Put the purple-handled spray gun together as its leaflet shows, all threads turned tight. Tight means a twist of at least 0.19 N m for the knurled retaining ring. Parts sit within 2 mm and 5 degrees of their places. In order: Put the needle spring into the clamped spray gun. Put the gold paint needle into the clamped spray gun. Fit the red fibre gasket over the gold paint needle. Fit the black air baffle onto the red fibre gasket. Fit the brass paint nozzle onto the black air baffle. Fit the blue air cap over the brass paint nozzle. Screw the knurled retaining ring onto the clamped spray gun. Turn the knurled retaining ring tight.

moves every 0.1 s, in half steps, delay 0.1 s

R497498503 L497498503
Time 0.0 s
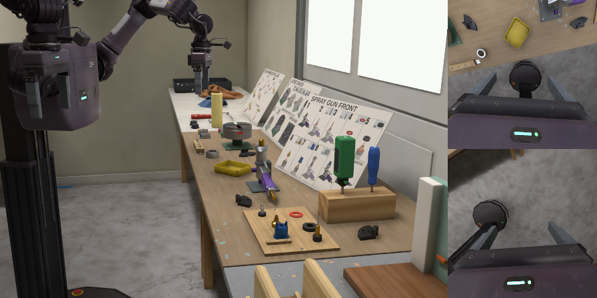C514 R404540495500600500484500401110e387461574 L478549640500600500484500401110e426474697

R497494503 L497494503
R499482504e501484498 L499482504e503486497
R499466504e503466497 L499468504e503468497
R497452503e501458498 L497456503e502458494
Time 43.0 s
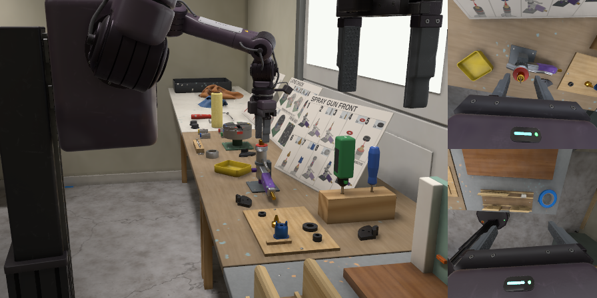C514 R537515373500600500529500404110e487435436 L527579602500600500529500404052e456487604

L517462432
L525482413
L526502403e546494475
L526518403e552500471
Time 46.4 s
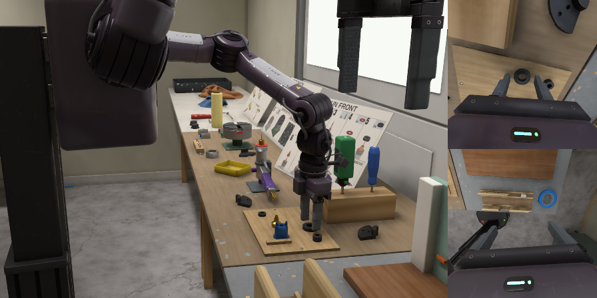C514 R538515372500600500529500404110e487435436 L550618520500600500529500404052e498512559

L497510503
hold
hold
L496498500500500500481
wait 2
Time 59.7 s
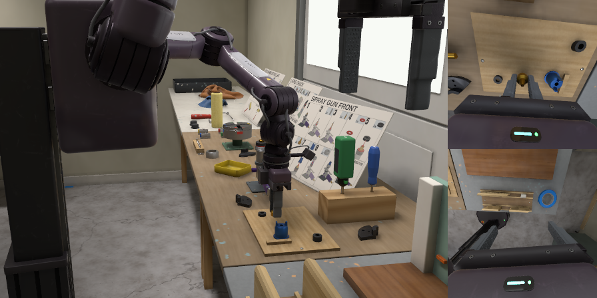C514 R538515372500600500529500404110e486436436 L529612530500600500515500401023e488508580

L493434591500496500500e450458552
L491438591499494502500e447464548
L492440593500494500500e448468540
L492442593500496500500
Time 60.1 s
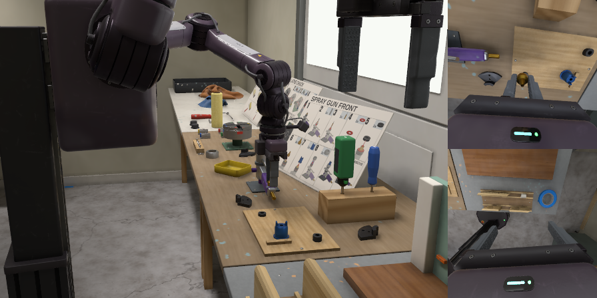C514 R537515373500600500529500404110e487436436 L528597551500600500520500402023e473496595

L493442596500496500500
L493444596500494500500
L493448598502494501500
L493450598502496501500e466468511
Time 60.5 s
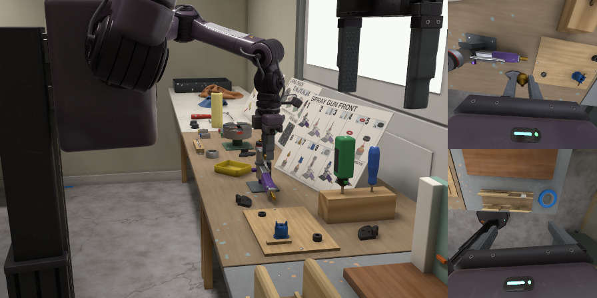C514 R537515373500600500529500404110e487436436 L527584572500600499523499403023e461492602

L492454600500496500500e470464506
L495458599500494500500e474476505
L492470593502494501500
L493486581502496501500
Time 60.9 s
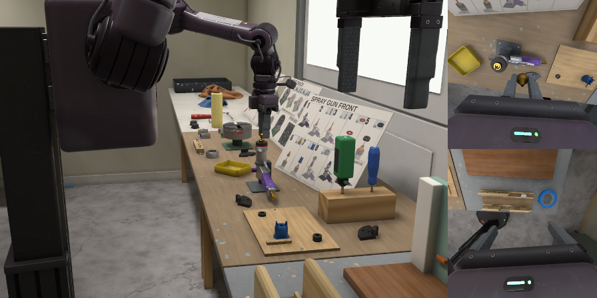C514 R537515373500600500529500404110e487436436 L527575594500600499527499404023e455487604

L496510554
L498528529500498500500
L498530510
L497526501
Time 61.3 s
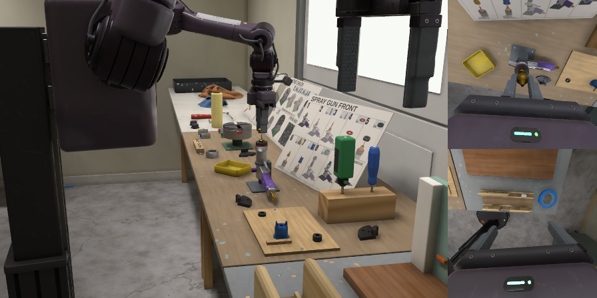C514 R537515373500600500529500404110e487436436 L526578605500600499529499404023e455489604

L497514497
hold
hold
hold
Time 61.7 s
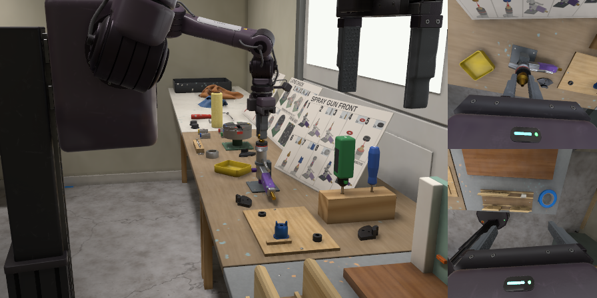C514 R537515373500600500529500404110e487436436 L526581605500600499529499404023e455490605

hold
hold
L499496497
L500496496
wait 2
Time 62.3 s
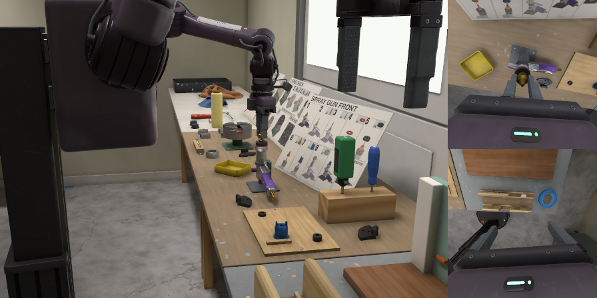C514 R537515373500600500529500404110e487436436 L526581605500600499529499404023e455490604

hold
L498500499
L498502499
L496506499
L496508499
L498510499
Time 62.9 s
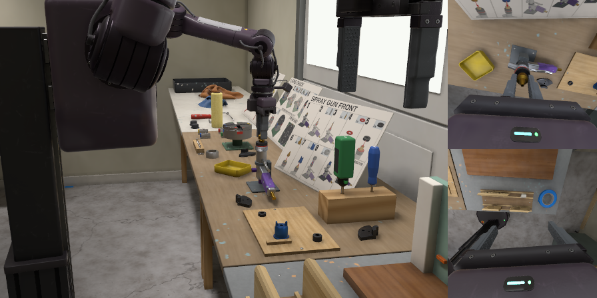C514 R537515373500600500529500404110e487436436 L526582605500600499529500404023e455491605

L498510499
L498508499
hold
hold
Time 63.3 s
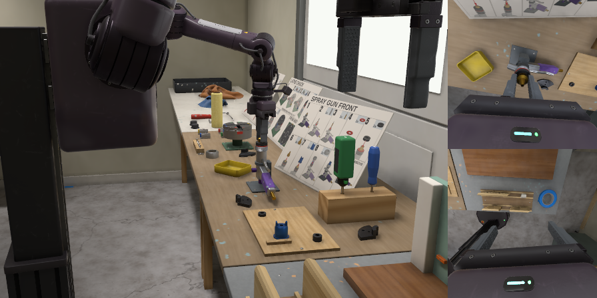C514 R537515373500600500529500404110e487436436 L526584605500600500529500404023e455491605

L498502499500500500515
hold
hold
hold
hold
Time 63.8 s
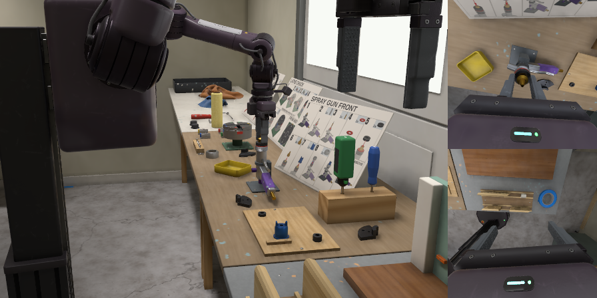C514 R537515373500600500529500404110e487436436 L526584605500600500529500404038e456491605

hold
hold
hold
hold
hold
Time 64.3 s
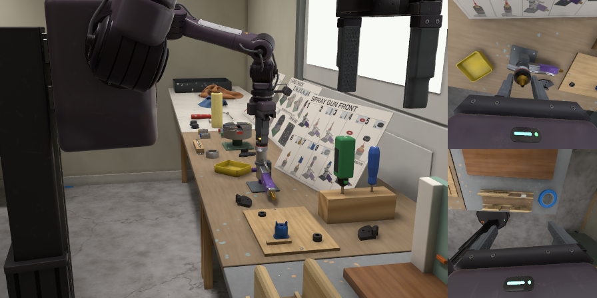C514 R537515373500600500529500404110e487436436 L526584605500600500529500404038e456491605

L496488499
L497474497
L499454487500506500500e500474494
L501440470500514500508
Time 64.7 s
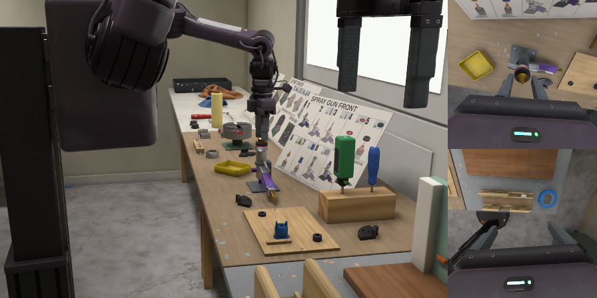C514 R537515373500600500529500404110e487436436 L526579604500600499527499404038e455489604

L502444445502528501500
L501460419502542501500
L503480403500550500500
L504500394500554500500
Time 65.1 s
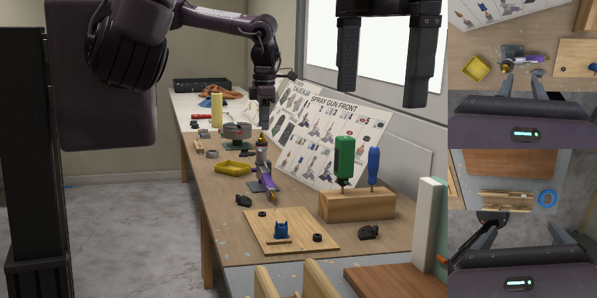C514 R537515373500600500529500404110e487436436 L527570588500600500498500400046e456484602

L504516394500556500500e541490477
L506522395498554499500e547490471
L505528397498552499500
L502534398500552500500
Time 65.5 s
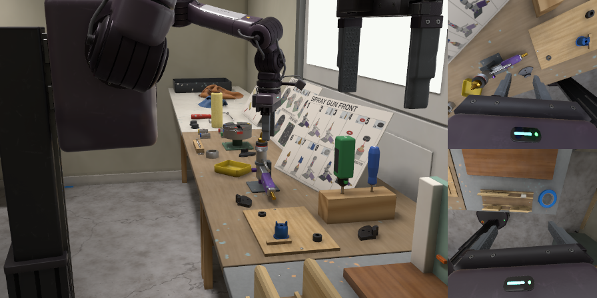C514 R538515373500600500529500404110e487436436 L528575565500600500458500409046e465482597

L502538400500552500500
L503540403498552499500
L503542403498552499500e559510452
L502546405500550500500e563510442
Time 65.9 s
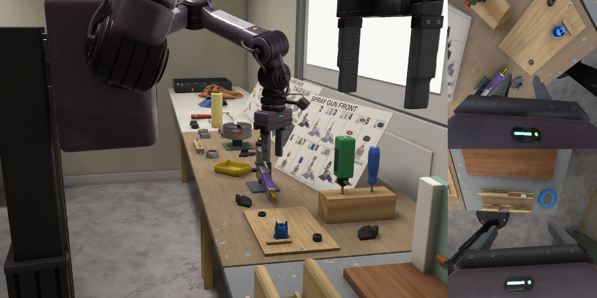C514 R538515373500600500529500404110e487436436 L529584543500600500426500433046e478485588

L503548407500548500500e560516439
L503550407498548499500e556524436
L503554409498548499500e554528431
L502556415500546500500
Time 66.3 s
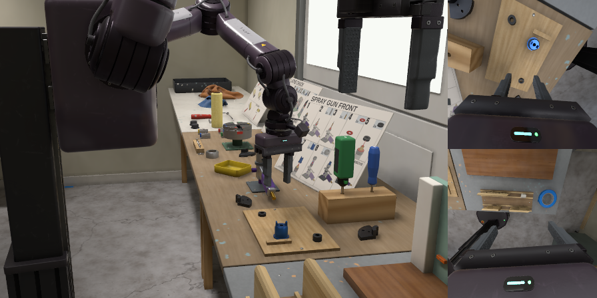C514 R538515372500600500529500404110e487436436 L530596522499600500406499465046e491489573

L502554428501538498500
L501548442499530497500
L499536468498518499500
L498524489498508499500
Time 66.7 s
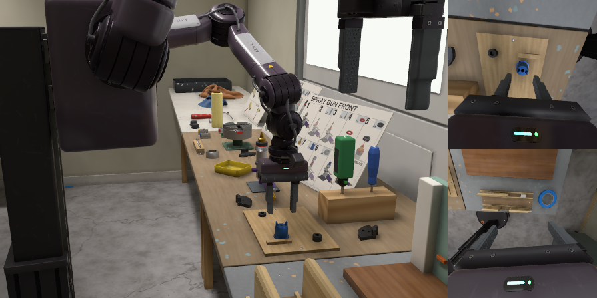C514 R538515372500600500529500404110e487436436 L531607509499600500401499488046e497496561

L498512499
hold
L497498501
hold
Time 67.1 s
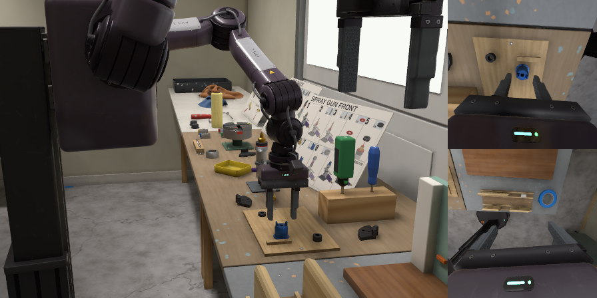C514 R538515373500600500529500404110e487436436 L531608509500600500401500489046e498497561

hold
hold
L497498503
L496500505
hold
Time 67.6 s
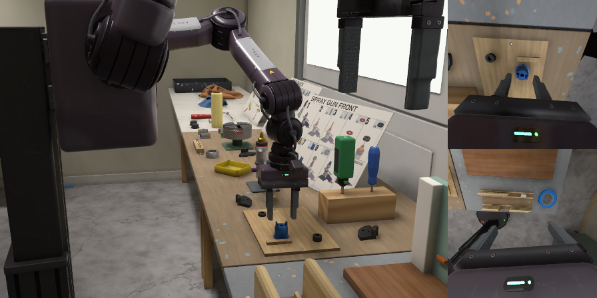C514 R538515372500600500529500404110e487436436 L531608509500600500401500489046e497497561

hold
L497498501
hold
L497502501
L497510501
L497524501
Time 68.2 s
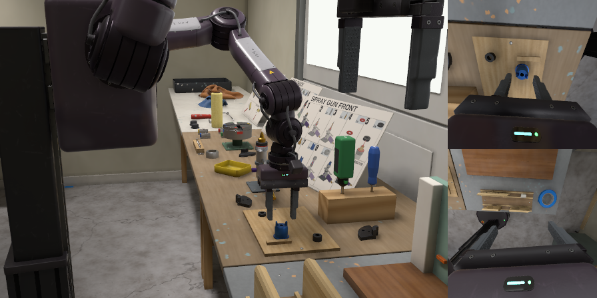C514 R538515372500600500529500404110e487436436 L531609509500600500401500489046e497497561

L497538501
L497538501
L497528501
L499516502e504504489
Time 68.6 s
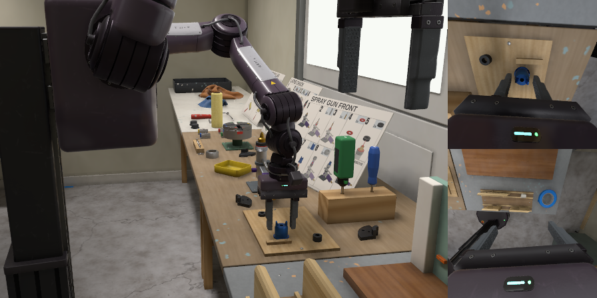C514 R538515372500600500529500404110e487436436 L531616509500600500401500489046e498503560

L497506501e504498491
Re501504496 Le502502494
hold
L497498501500500500480
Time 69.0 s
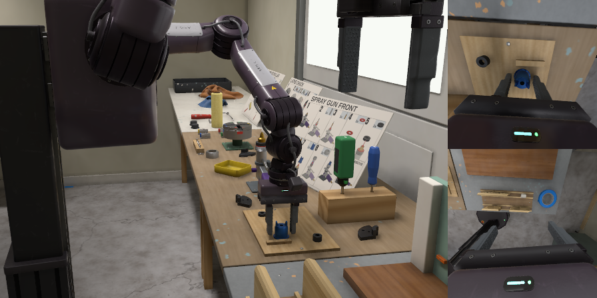C514 R537515372500600500529500404110e487436436 L531618509500600500401500489046e499503559

hold
hold
hold
hold
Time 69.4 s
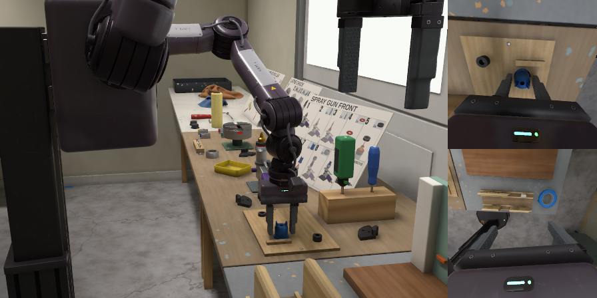C514 R538515372500600500529500404110e487436436 L531618509500600500401500489031e499502559

hold
hold
L497498501501500498493
L497498501501500498504
L497498501500500500500
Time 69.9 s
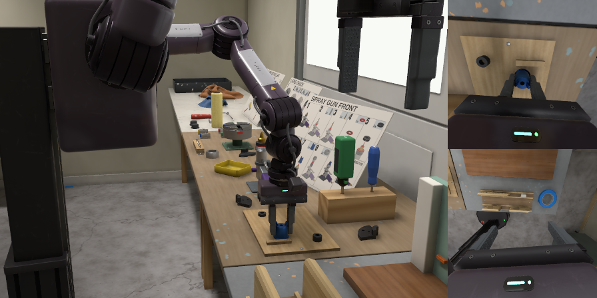C514 R538515372500600500529500404110e487436436 L531618509500600500401500489031e499502559

hold
hold
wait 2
L497488501
L496476505500498500500
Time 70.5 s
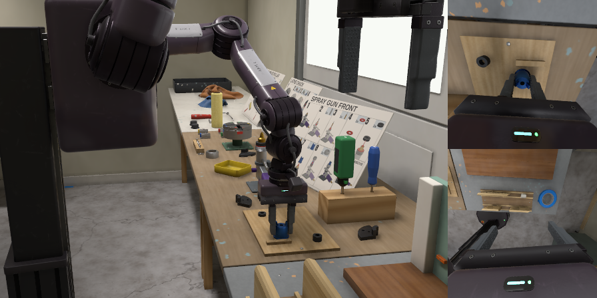C514 R538515372500600500529500404110e487436436 L531618509500600500401500489031e499502559

L497460518500492500500
L495446536500482500500
L495438558500472500500
L492438576500464500500
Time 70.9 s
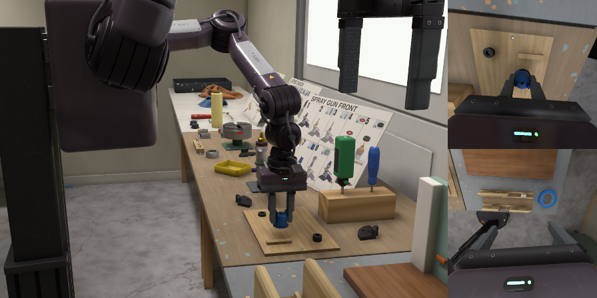C514 R538515372500600500529500404110e486436436 L530608514500600500402500479031e495495568

L493440585500458500500e458468565
L493444587499456502500e452466563
L492446589499454502500
L494448590502454501500
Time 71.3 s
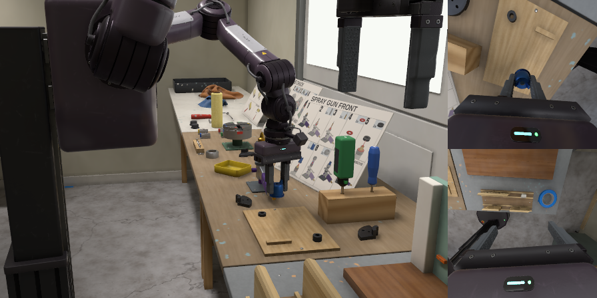C514 R537515373500600500529500404110e487436436 L530595533500600499414500449031e484489583

L493452591502454501500
L492454593500454500500
L492456595500452500500e446484541
L492456595500452500500
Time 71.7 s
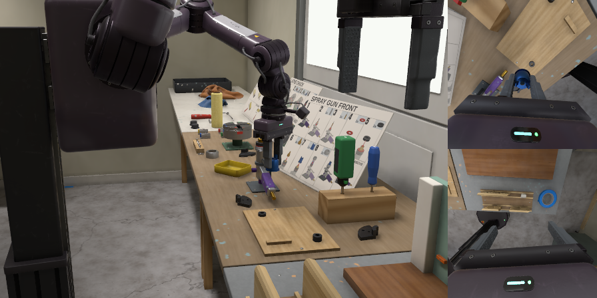C514 R538515372500600500529500404110e487436436 L529585553500600500437500422031e471485594

L492458595500452500500
L492460595502452501500
L493462596502452501500
L493466596500450500500e466494515
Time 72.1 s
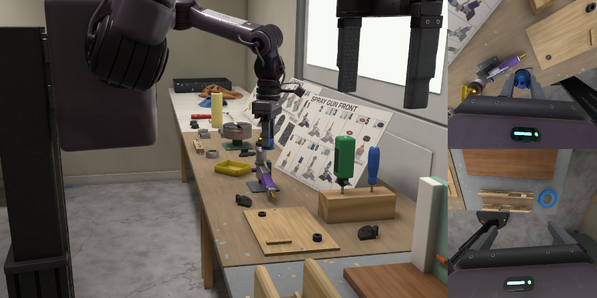C514 R537515373500600500529500404110e487436436 L528576574500600500470500405031e460484601

L493470598500450500500
L491476597502452501500
L490486588502456501500
L494498573500462500500
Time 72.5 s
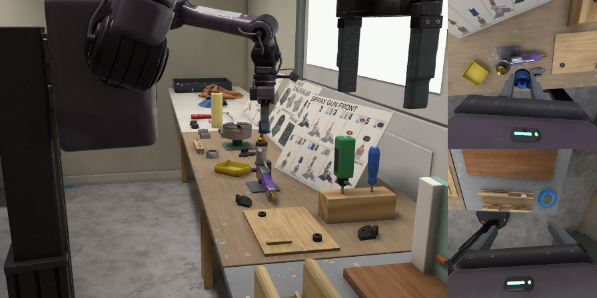C514 R537515373500600500529500404110e487436436 L527570596500600500507500400031e454485603

L495518547500474500500
L497532525502488501500
L499530508503496499500
L498522499
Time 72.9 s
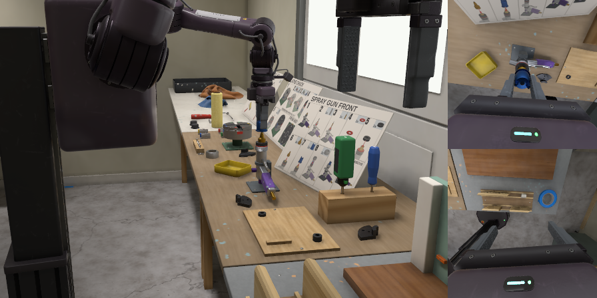C514 R537515373500600500529500404110e487436436 L526575605499600500524500403031e454488604

L497510497
hold
hold
hold
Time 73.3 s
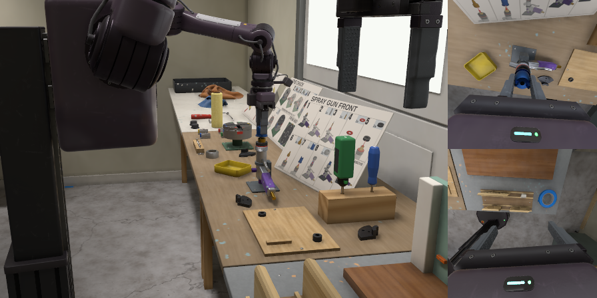C514 R537515373500600500529500404110e487436436 L526577605500600500524500403031e454488605

hold
hold
L499500497
L500500496
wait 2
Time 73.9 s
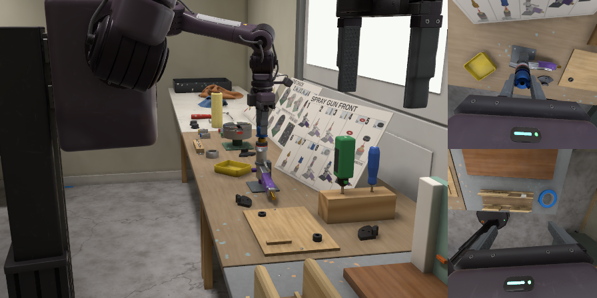C514 R537515373500600500529500404110e487436436 L526577605500600500524500403031e454489604

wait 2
L496502499500498500500
L496506499
L496508499500498500500e510498495
L498508499
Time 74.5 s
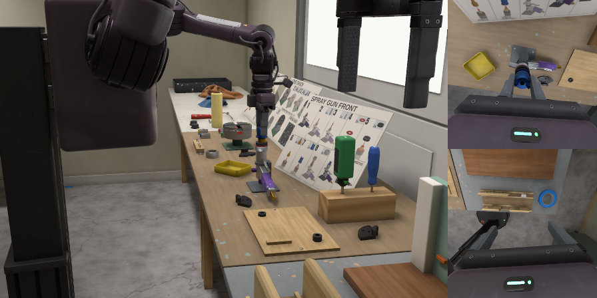C514 R537515373500600500529500404110e487436436 L526578605500600500525500403031e455489604

L498508499
L496510499
L498510499
L498508499
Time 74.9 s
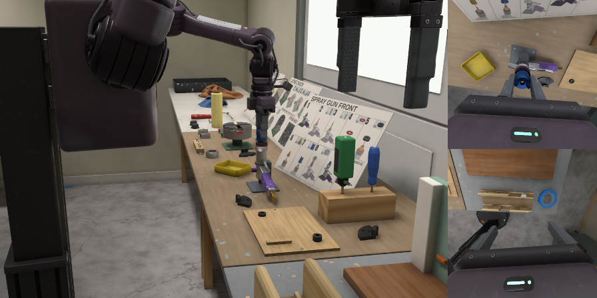C514 R537515373500600500529500404110e487436436 L526581605500600500525500403031e455489604

L498504499
hold
hold
L496500499500500500515
hold
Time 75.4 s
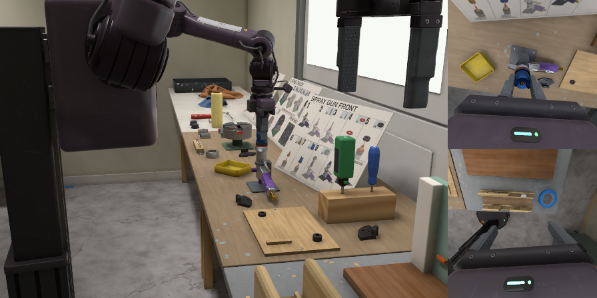C514 R537515373500600500529500404110e487436436 L526582605500600500525500403031e455490604

hold
hold
hold
hold
L499490497
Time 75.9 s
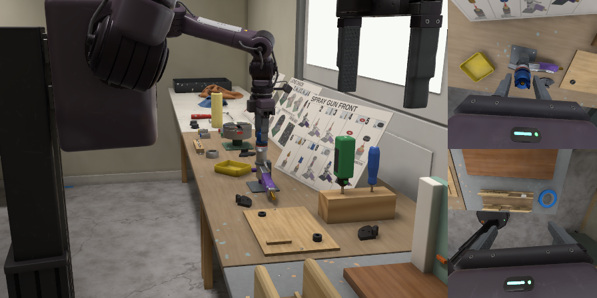C514 R537515373500600500529500404110e487436436 L526582605500600500525500403046e455490604

L499480497
L498464499
L498450499
L498444499
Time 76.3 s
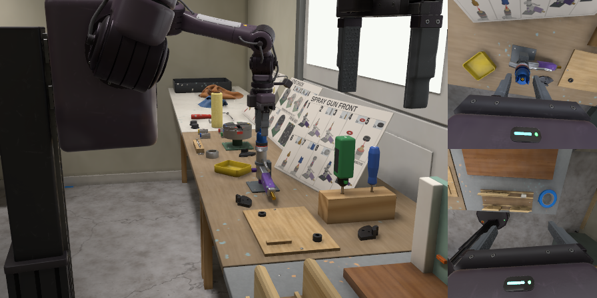C514 R537515373500600500529500404110e487436436 L526575605500600500525500403046e454487604

L496446499
L496460499
L498476499
L499488497
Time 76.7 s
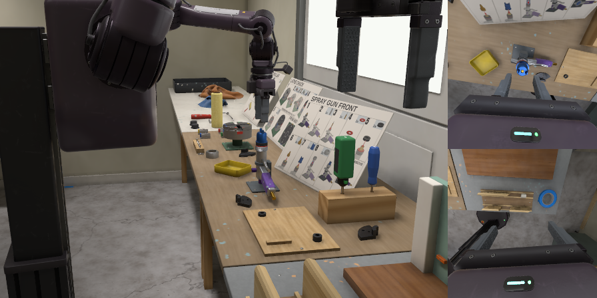C514 R537515373500600500529500404110e487436436 L526566605500600500525500403046e453485604

hold
L498498499
hold
B500501501
B502507506
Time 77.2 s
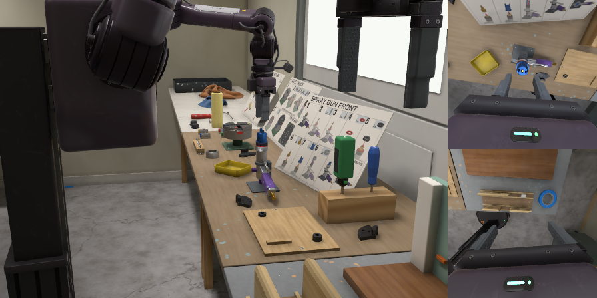C514 R537515373500600500529500404110e487436436 L526566605500600500525500403046e453484604

B505518516
B509531528
B512541538
B513549545
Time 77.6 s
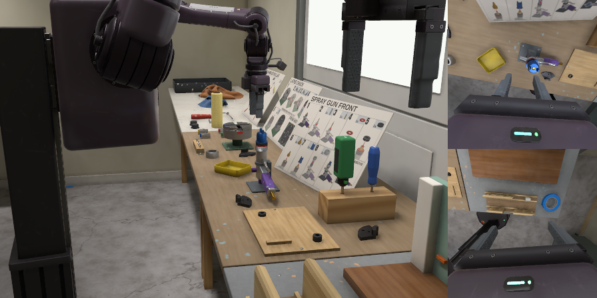C514 R544516388500600501535501406110e489436454 L518565619500600501531501405046e443485618

B514554548
B514555549
B513552546
B512545541
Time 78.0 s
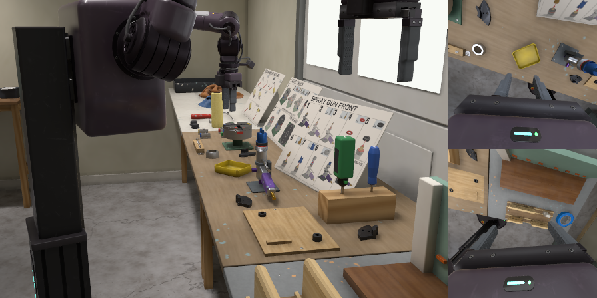C514 R554515433500600500548500412110e490436487 L494567658500600500545500411046e420484643

B510537534
B507526524
B503513512
hold
